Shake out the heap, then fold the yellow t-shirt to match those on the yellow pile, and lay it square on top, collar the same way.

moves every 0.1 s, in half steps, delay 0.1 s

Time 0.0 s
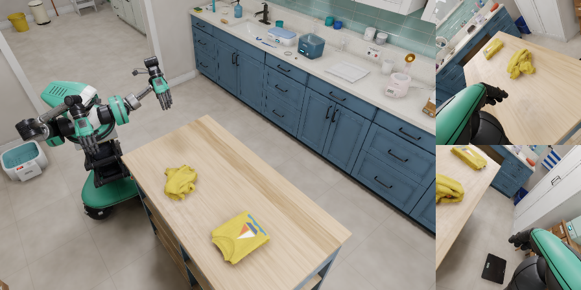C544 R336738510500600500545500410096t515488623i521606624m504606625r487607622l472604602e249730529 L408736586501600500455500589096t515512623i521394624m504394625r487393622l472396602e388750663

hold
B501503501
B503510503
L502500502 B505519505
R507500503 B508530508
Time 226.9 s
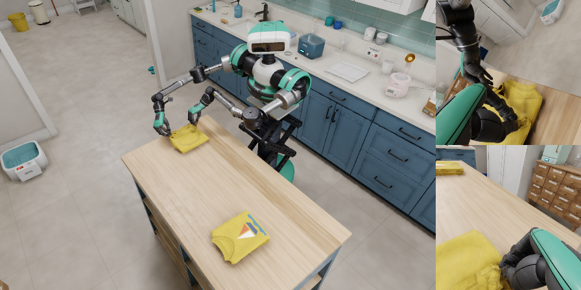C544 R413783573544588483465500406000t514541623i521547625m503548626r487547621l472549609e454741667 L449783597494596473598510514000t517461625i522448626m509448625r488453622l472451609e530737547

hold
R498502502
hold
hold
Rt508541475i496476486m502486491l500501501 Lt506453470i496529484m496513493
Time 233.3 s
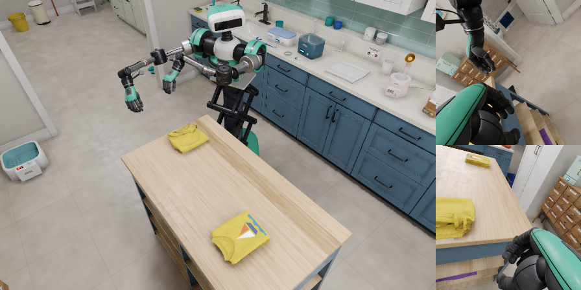C544 R370760607531595502507500400024t515527624i521567625m504566625r487567622l472569609e385729705 L407760651501599483577510563024t515473624i521433625m504434625r487433622l472431609e496718625

B504446586
B504445587
B505444589
B505444589
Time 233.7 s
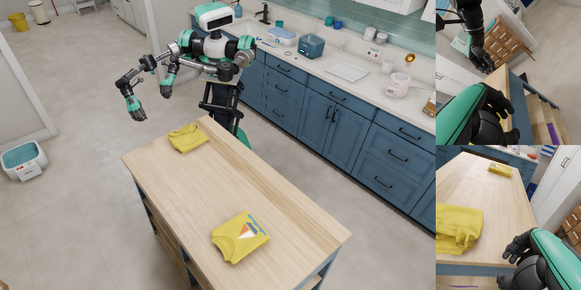C544 R379760587530595510531500405024t515527624i521567625m504566625r487567622l472569609e370729685 L405760638506598484559510580024t515473624i521433625m504434625r487433622l472431609e498718634

B505445588
B504446586
B504447584
B504449582
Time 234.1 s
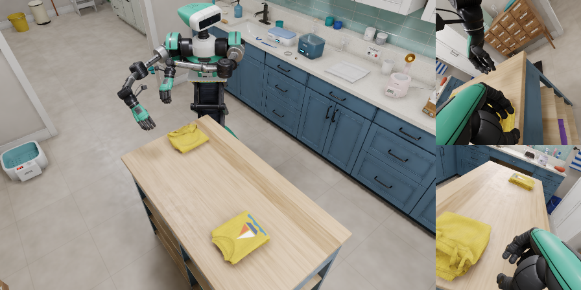C544 R394760568526595517554500416024t515527624i521567625m504566625r487567622l472569609e361729661 L406760624510598486537510592024t515473624i521433625m504434625r487433622l472431609e497718644

B504451578
B503454574
B502457569
B502460563
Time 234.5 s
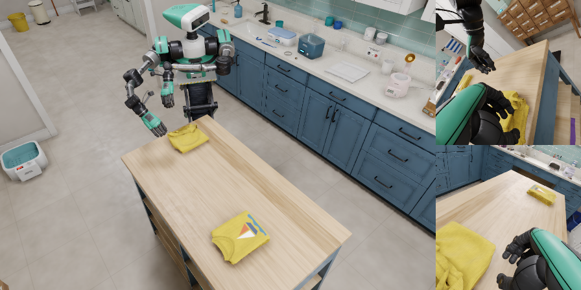C544 R411760555522595523572500430024t515527624i521567625m504566625r487567622l472569609e358729639 L411760613513598488516510598024t515473624i521433625m504434625r487433622l472431609e494718652

B502464557
B502468551
B501473544
B500477536
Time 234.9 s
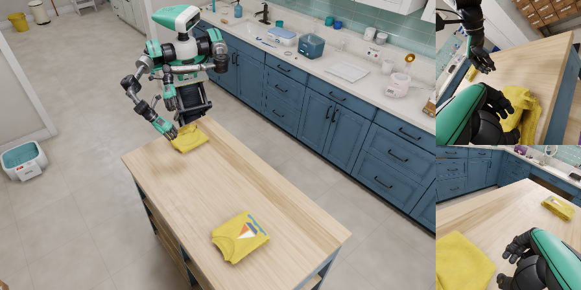C544 R425760548518595526582500443024t515527624i521567625m504566625r487567622l472569609e359729622 L415760605514598490499510600024t515473624i521433625m504434625r487433622l472431609e491718658

B500482529
B500487521
B500492513
hold
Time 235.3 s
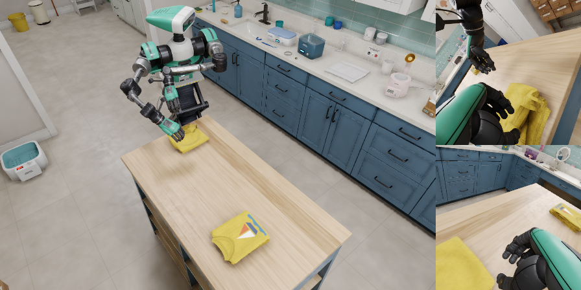C544 R433760546516595527587500451024t515527624i521567625m504566625r487567622l472569609e360729613 L418760601515598492490510599024t515473624i521433625m504434625r487433622l472431609e489718661

hold
hold
hold
hold
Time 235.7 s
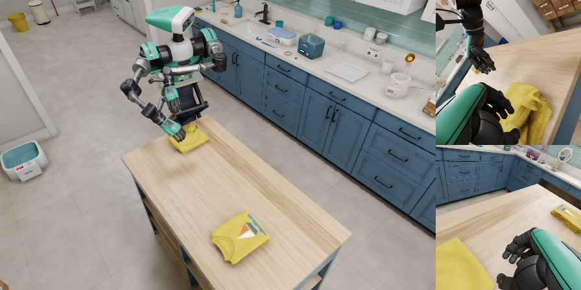C544 R434760546515595527587500451024t515527624i521567625m504566625r487567622l472569609e361729612 L419760601515599492489510599024t515473624i521433625m504434625r487433622l472431609e489718661

Rt500499500i500501500m500502500r500502500l500502500 L500500500t500501500i500499500m500498500r500498500l500499500
R500502502500500502500t500495500i500505500m500506500r500506500l500506500 L511500496500500502500t500505500i500495500m500494500r500494500l500495500
R503504504 L522500489503498504500m500495500r500495500
R505510505499498504500 L539500480506498507500e530498508
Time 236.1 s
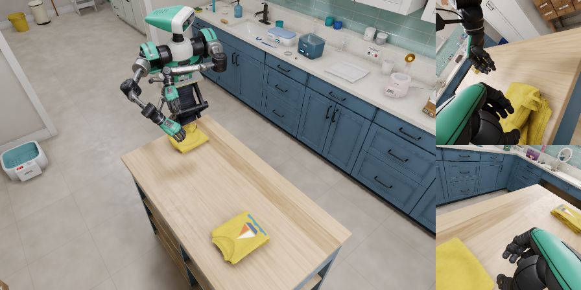C544 R434761546515595528587500451028t515525624i521568625m504569625r487569622l472571609e361729612 L419760601515599492489510599028t515475624i521432625m504431625r487431622l472429609e490718661

R507514505498498509500 L552502473506496511500e541484512
R507520505498498511500 L565506468507494513500e552488516
R507522507498496511500 L570510465509494514500
R506524507498496511500 L570512461511496516500
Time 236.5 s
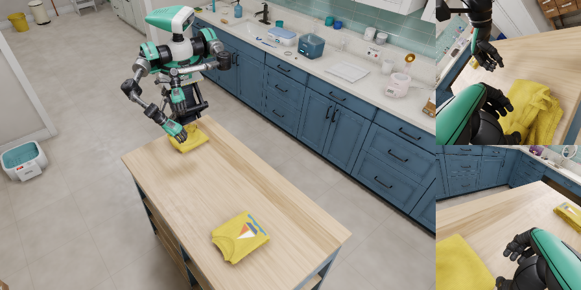C544 R435763547510596527588504452034t515522624i521571625m504572625r487573622l472574609e362729612 L429761596509600496486505599034t515478624i521429625m504428625r487428622l472426609e497717663

R507522507498498511500 L567514460510496516500
R506526507498498511500 L563518460509494514500
R505528505498498511500 L559520461509494514500
R505530505500498508500 L555522460509494514500
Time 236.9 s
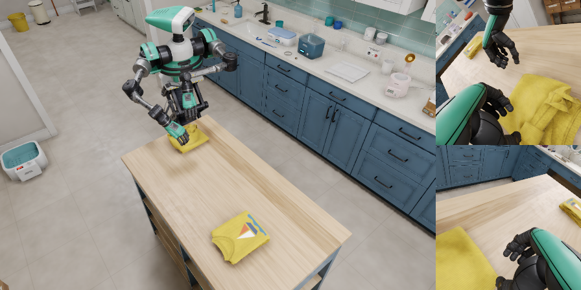C544 R436769548502597526588510454034t515522624i521571625m504572625r487573622l472574609e363730612 L443764588498600504483496598034t515478624i521429625m504428625r487428622l472426609e505721666

R505530505500498508500 L551526461509494514500e509514506
R503530504499498506500 L547530462507496513500e502512502
R503530504499500506500 L545534462506496511500
R503532504499500506500 L541544463506496509500
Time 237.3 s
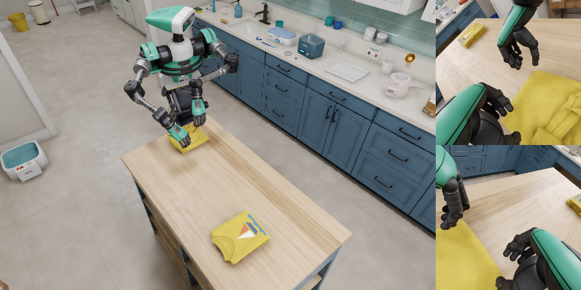C544 R437775549496597525588515455034t515522624i521571625m504572625r487573622l472574609e365731612 L453770581487599510480487597034t515478624i521429625m504428625r487428622l472426609e507724668

R505532505499500506500 L537552464506496509500
R503530504499500506500 L530554469506498507500
R502526502501500506500 L523550475506498507500
R500520502501500504500 L516538480
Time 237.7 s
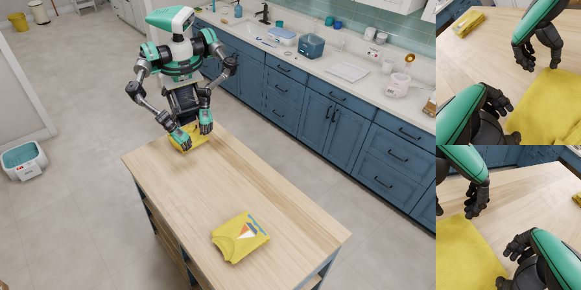C544 R437782549492597525587519455034t515522624i521571625m504572625r487573622l472574609e367733612 L461780574481597515479481596034t515478624i521429625m504428625r487428622l472426609e504730667

R500514502 L512526487500498502500
L507512493
hold
L498500500500500500500
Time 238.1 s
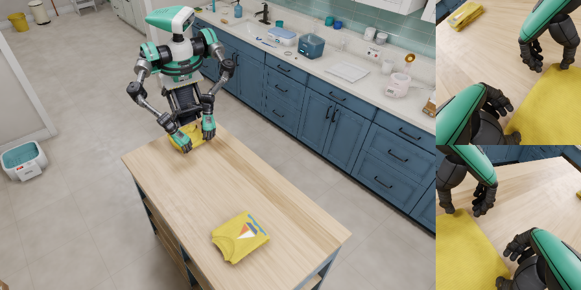C544 R437785550490596525587521455034t515522624i521571625m504572625r487573622l472574609e368734612 L464786571479596516478479595034t515478624i521429625m504428625r487428622l472426609e501732666

hold
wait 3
R502498500
hold
hold
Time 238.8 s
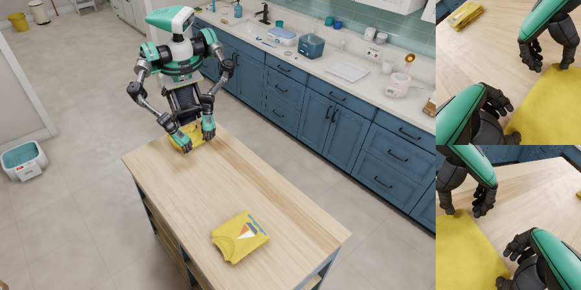C544 R438785550490596525587521455034t515522624i521571625m504572625r487573622l472574609e368734612 L463786571479596516478479595034t515478624i521429625m504428625r487428622l472426609e500732666

hold
R500504498 L502502500
R501510496 L505508497
R503516495 L505516495
R503520495 L505520495
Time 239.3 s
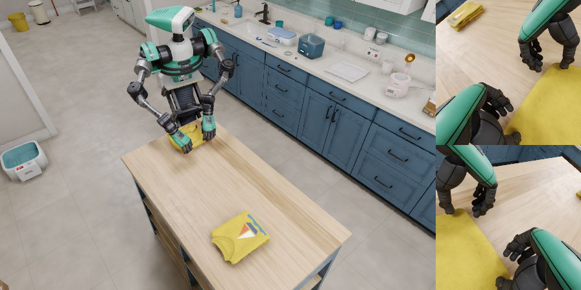C544 R438786549490596525587521455034t515522624i521571625m504572625r487573622l472574609e369734612 L464787570479596516478479595034t515478624i521429625m504428625r487428622l472426609e500733666

R503522495 L503520495
R502522498 L502520498
R500518500 L500518500
R500514500 L500516500
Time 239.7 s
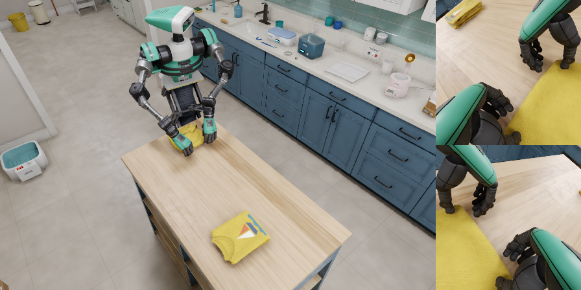C544 R438790548490596525587521455034t515522624i521571625m504572625r487573622l472574609e372736612 L465791569479596516478479595034t515478624i521429625m504428625r487428622l472426609e498734665

R500508500 L500508500
hold
hold
hold
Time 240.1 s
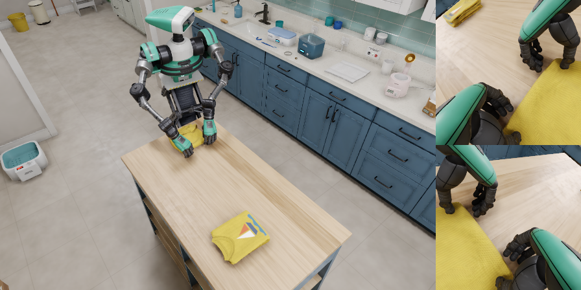C544 R438792548490596525587521455034t515522624i521571625m504572625r487573622l472574609e372737612 L465793569479596516478479595034t515478624i521429625m504428625r487428622l472426609e498735665

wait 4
R500502500 L500504500
R500504500 L500506500
L500506502
hold
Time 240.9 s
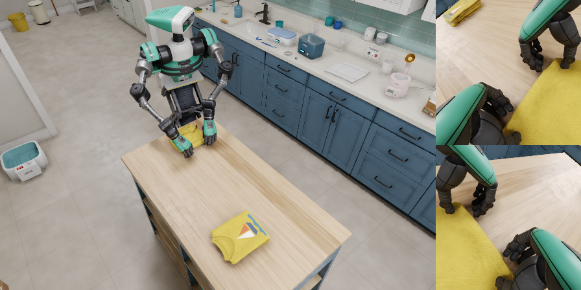C544 R438793548490596525587521455034t515522624i521571625m504572625r487573622l472574609e372737612 L465794569479596516478479595034t515478624i521429625m504429625r487428622l472426609e498736665

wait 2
Lm500499500
hold
Rt500499501
Rm499500501
Lm500499501
Rt499500500 Lt500501501
Rt500504500i500497500m500497500r500497500l500497500 Lt500498500i500502500m500502500r500503500l500503500
R500502500t500507500i500495500m500494500r500495500l500495500 Lt500496500i500504500m500505500r500505500l500505500
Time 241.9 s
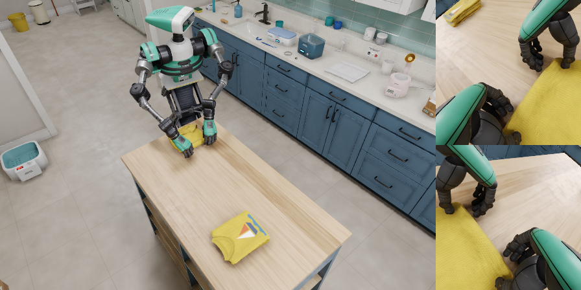C544 R438793548490596525587520455035t515521625i521571625m504571626r487572622l472574609e372737612 L465794569479596516478479595035t515478624i521429625m504428625r487428622l472426609e498736666

Rt500507500i500495500r500495500 Lt500495500i500504500r500505500l500505500
Rt500507499i500495500m500495500r500495500l501495500 Lt500496500i500504500m500504500r500505500l500505500
R500500502t500506499i500495500m500494500r500495500l501494500 Lt500496500i500504500m500505500r500505500l500505500
Rt500505500i500495500m500494500r500495500l500494500 Lt500496500i500504500r500505500l500505500
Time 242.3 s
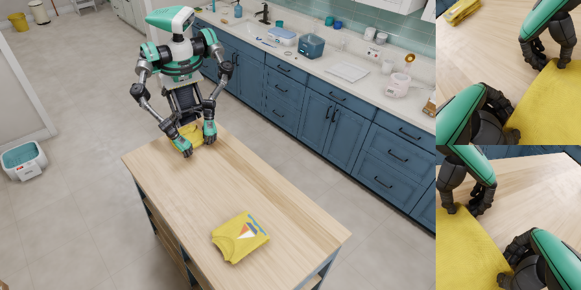C544 R438793548490596525587521455020t515529625i521565626m504564626r487566622l472568609e372737612 L465794570479596516478479595025t515474624i521434625m504434625r487435622l472433609e498736666

Rt500504500i500494500m500494500r500495500l500495500 Lt499495500i500504500m500505500r500505500l500505500
Rt500505500i500494500m500494500r500495500l500495500 Lt499495500i500504500m500505500r500505500l500505500
Rt500506500i500494500m500494500r500495500l500494500 Lt500495500i500505500m500505500r500505500l500505500
Rt500506500i500494500m500494500r500495500l500494500 Lt500494500i500505500m500505500r500505500l500505500
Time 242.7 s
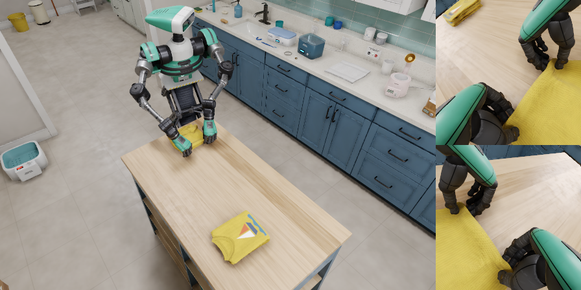C544 R438793548490596525587521455009t515533625i521558626m504557626r487559622l472561609e372737613 L465794570479596516478479595015t515470625i521438625m504440625r487441622l472439609e498736666

Rt500507499i499493499m500494499r500494500l500494500 Lt500494500i500505500m500505500r500505500l500505500
Rt500509499i499492499m500493499r500494500l500494500 Lt500493500i500506500m500505500r500505500l500505500
Rt500504499i500492498m501493499r500494500l500494500 Lt500492499i500506500m500506500r500505500l501505500
Rt500507498m501496499r500494500l500495500 Lt500491498i500508499m500506499r500505500l501505500
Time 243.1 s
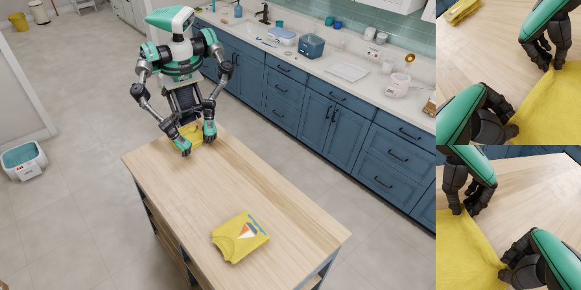C544 R438793548490596525587521455003t515534626i521555627m503552627r487552622l472553610e372737612 L465794570479596516478479595007t515466626i521443626m504445626r487447622l472446609e498736666

Rt502526491i499486495m501493496 Lt500496499i499509499m500507499r500505500l500505500
Rt505544479i497478490m501488493 Li499509498m500507499
Rt507554466i496471484m502484490 Lt501483495i499509497m501505497
Lt503463485i498517492m501509494
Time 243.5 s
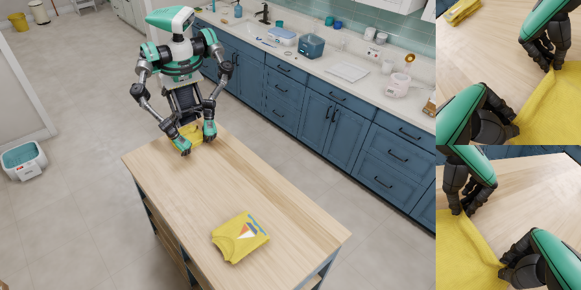C544 R438793548490596525587521455001t515536626i522553626m502551627r487547622l472549610e372737612 L465794569479596516478479595004t515468626i521448626m503449627r487453622l472451609e498736666

Ri496470484 L500502500t506448471i497526486m502514491
Rt508552467i497470484m503482490 Lt507447466i495529484m502517490
hold
Rt508552467 Lt508448467i496530484
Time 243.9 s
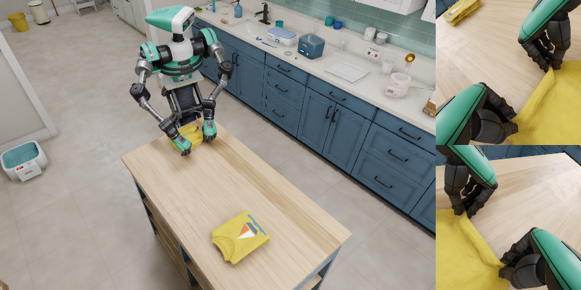C544 R438793548490596525587521455001t515537625i522553626m504552627r487547622l472549610e372737612 L465794569479596516478479595001t515463625i522446626m502447627r487453622l472451609e498736666

hold
Rm501481489 L500502500m503518490
R500504500 Li496532483
L500504500m503520489
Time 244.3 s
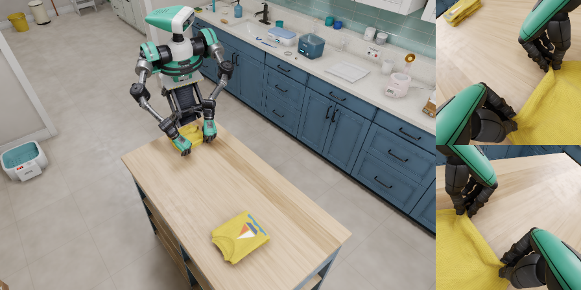C544 R438793548490596525587521455001t515537625i521553626m504553627r487547622l472549610e372737612 L465794569479596516478479595000t516460625i522445627m504445628r487453622l472451609e498736666

hold
L500504500
hold
R500504500
L500504500
hold
L500506500
R498506500
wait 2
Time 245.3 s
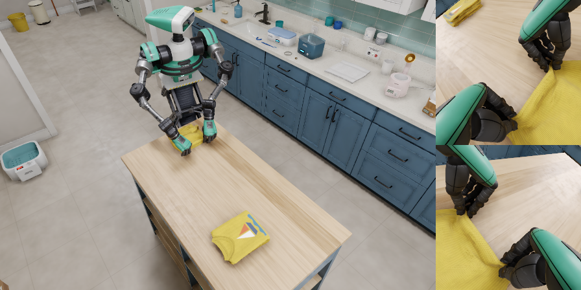C544 R438793548490596525587521455001t515537625i521553627m504553627r487547622l472549610e372737613 L465794569479596516478479595000t516459625i522445627m503446628r487453622l472451609e498736666

hold
R500500500 L498500500
R500492500 L498494500
R498482500 L498482502
R498472502 L498472502
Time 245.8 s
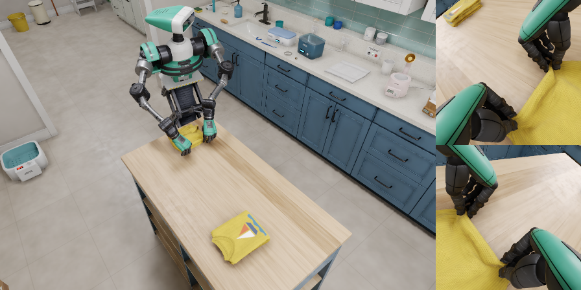C544 R438792548490596525587521455001t515537625i521553627m504553627r487547622l472549610e372737612 L465793570479596516478479595000t516459625i522444627m503446628r487453622l472451609e498736666

R496466503e487482497 L499466504e512480500
R497464505e485480497 L497466505498500500500
R497464505498500498500 L497466505
R497466505 L495466505498500500500
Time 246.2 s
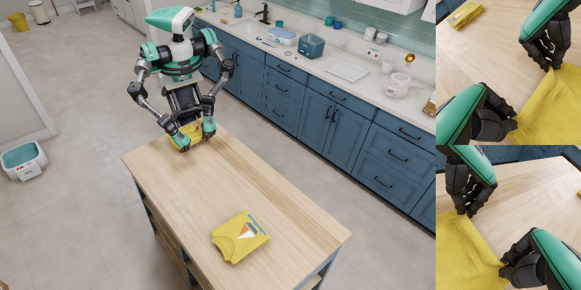C544 R438786549490596525587520455001t515537625i521553626m504553627r487547622l472549610e369734612 L464787570479597515478480596000t516459625i522444627m503446628r487453622l472451609e500733666

R495468505500500498500 L495464507
R493466507500500498500 L497466507498500498500
R494466509500500498500 L496466509
R494468509500500498500 L494470509
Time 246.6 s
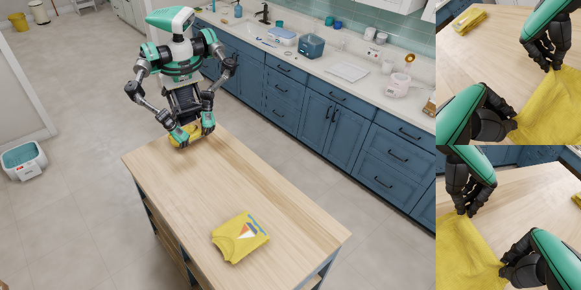C544 R437779550492597523587519455001t515537625i521553627m504553627r487547622l472549610e365732612 L463780571479597514478482596000t516459625i522444627m503446628r487453622l472451609e503730666

R495476505500500498500 L495474507498500500500
R497482505 L497482505
hold
hold
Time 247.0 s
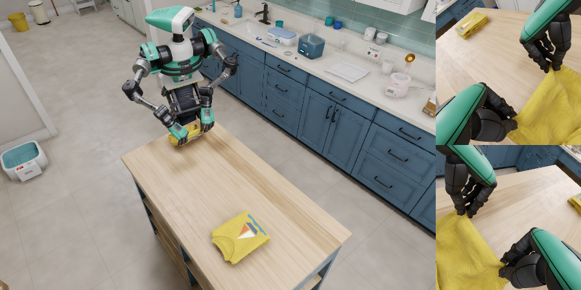C544 R436774551493597523587517455001t515537625i521553627m504553627r487547622l472549610e362731612 L462775573479597513478483596000t516459625i522444627m503446628r487453622l472451609e505728667

hold
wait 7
R498492502 L498492502
R497486505500500498500 L497484505498500498500
R493476507497500496500 L496476509496500499500
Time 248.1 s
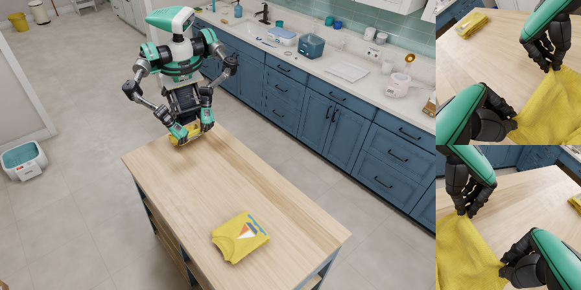C544 R436774552492597523588518455001t515537625i521553627m504553627r487547622l472549610e362731612 L462775573479597513478482596000t516459625i522444627m503446628r487453622l472451609e505728667

R492468510497500496500 L494470511496500499500
R490458512497500495500 L491460514496500499500
R489452515499500494500 L489452517494500499500e516476507
R486452519498500492500 L488450519494500499500
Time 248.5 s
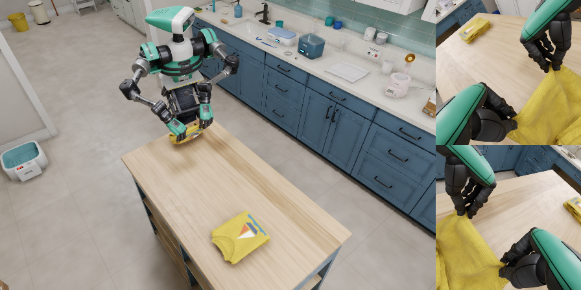C544 R434768553495598521588514455001t515537625i521553627m504553627r487547622l472549610e358729613 L461769574480597510478486596000t516459625i522444627m503446628r487453622l472451609e507726668

R486450521496500493500 L486450521493500497500
R484454520497500495500 L486452521493500497500
R484450520497500495500 L484452522494502499500
R484454522496500493500 L486454521494500499500
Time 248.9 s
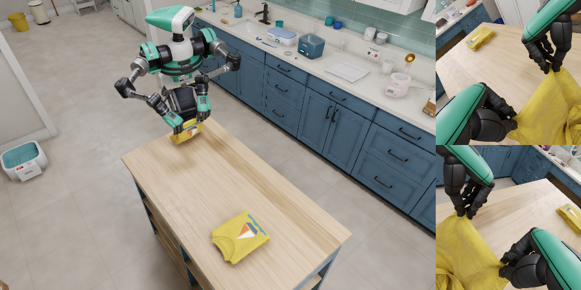C544 R432758557500598519588509454001t515538625i521553627m504553628r487547622l472549610e351727614 L458759578481598505478491597000t516458625i522444627m503446628r487453622l472451609e510722670

R482454524496500493500i496469483 L484454524491500498500
R481456526496500493500 L481454528491500498500
R479454527496500493500 L479456529491500498500
R479456527498500492500 L481456526491500498500e509476506
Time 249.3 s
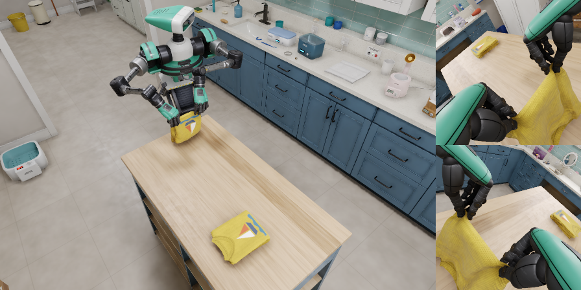C544 R428749561505599516589503454000t515538625i522553626m504553628r487547622l472549610e344726617 L455750583482598499478497597000t517458625i522444627m503446628r487453622l472451609e513718671

R481454524498498492500e470484514 L482456524491502498500
R484454520496498493500 L486452521494502499500
R487450517496500493500 L488452519494500499500
R491458514496500493500 L491456516494500499500
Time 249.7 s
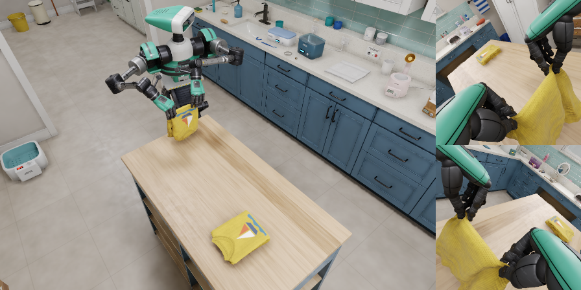C544 R424739566510599514589497455000t515538625i522553626m504553628r487547622l472549610e338723620 L451741587484598493478503598000t517458625i522444627m503446628r487453622l472451609e514714672

R494462509497500495500 L494464511493500497500
R495472505499500496500 L497472507496500499500
R496480503499500496500 L496480503
R498490500 L498490500498500500500
